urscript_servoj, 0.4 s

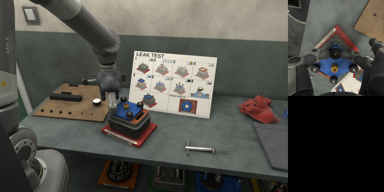R joints 25 11 -12 122 -11 55 -58, 406 -250 129, 0 0 -100, 100 7 0, 24, tips 0 -26 158, 30 95 176, 0 21 160, -30 95 176. Torso joints 709. Base. Camera -328 -270 622, 85 -14 -52, -16 -99 0
servoj([0.4288, 0.2003, -0.2157, 2.1293, -0.1943, 0.9576, -1.0050])
rq_move(215)
set_thumb([0.000, -0.026, 0.158])
set_index([0.030, 0.095, 0.176])
set_middle([0.000, 0.021, 0.160])
set_ring([-0.030, 0.095, 0.176])
set_torso([0.709])
set_base([0.000, 0.000, 0.0000])

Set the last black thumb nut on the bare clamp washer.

servoj([0.4294, 0.2030, -0.2152, 2.1319, -0.1907, 0.9500, -1.0042])
rq_move(204)
set_thumb([0.000, -0.030, 0.158])
set_middle([0.000, 0.025, 0.160])
set_ring([-0.030, 0.094, 0.176])
set_base([0.000, 0.000, 0.0005])
